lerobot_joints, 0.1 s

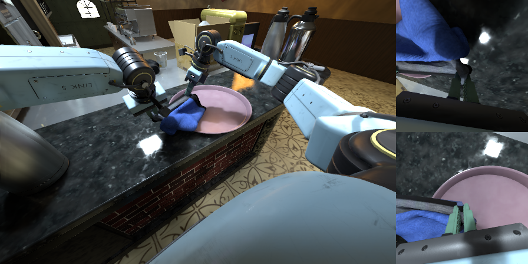R joints 73 54 -59 85 -96 83 -10, 559 -325 1097, 30 26 -92, 61 -79 -3, 8. L joints 105 -7 -106 75 -95 65 86, 503 -138 1094, 41 -15 -90, 2 99 -15, 8. Torso joints 364. Camera 87 -47 1398, 58 -40 -71, -57 -82 0
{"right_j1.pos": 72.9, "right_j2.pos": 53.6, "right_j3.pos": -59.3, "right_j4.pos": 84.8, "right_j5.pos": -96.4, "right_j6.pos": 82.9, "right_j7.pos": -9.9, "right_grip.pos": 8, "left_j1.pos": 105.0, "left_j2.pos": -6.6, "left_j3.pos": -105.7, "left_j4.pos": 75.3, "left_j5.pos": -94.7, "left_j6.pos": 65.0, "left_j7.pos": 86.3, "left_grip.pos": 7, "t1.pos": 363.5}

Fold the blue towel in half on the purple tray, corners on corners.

{"right_j1.pos": 73.9, "right_j2.pos": 56.9, "right_j3.pos": -56.3, "right_j4.pos": 86.6, "right_j5.pos": -91.0, "right_j6.pos": 84.8, "right_j7.pos": -15.5, "right_grip.pos": 4, "left_j1.pos": 104.1, "left_j2.pos": 2.1, "left_j3.pos": -99.8, "left_j4.pos": 82.3, "left_j5.pos": -91.7, "left_j6.pos": 58.5, "left_j7.pos": 73.8, "left_grip.pos": 5, "t1.pos": 363.5}
